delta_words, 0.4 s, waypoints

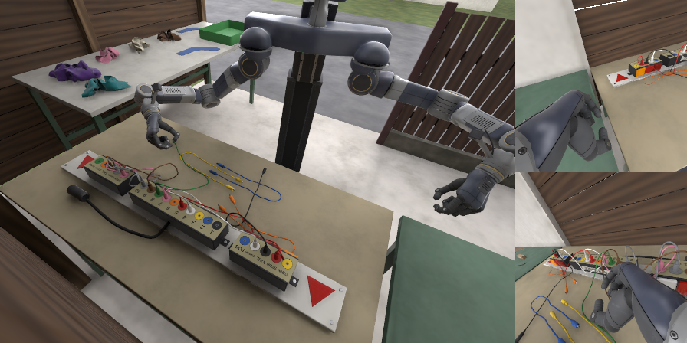R -272 561 702, 78 58 -24, -29 0 -96, 11, tips 18 28 106, 18 65 108, 7 43 75, -10 41 66, -22 39 59. L 533 510 424, -40 89 22, 47 0 88, 11, tips 17 -28 106, 17 -66 108, 7 -44 74, -10 -40 66, -21 -39 60. Base. Camera 1482, 4 70 72, 100 -6 0

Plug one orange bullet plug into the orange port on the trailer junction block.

R left 1 tipaway 0 open 1t500500500i500500500m500500500r500500500l500500500 L right 0 tipaway 0 open 1t500500500i500500500m500500500r500500500l500500500 B482393410
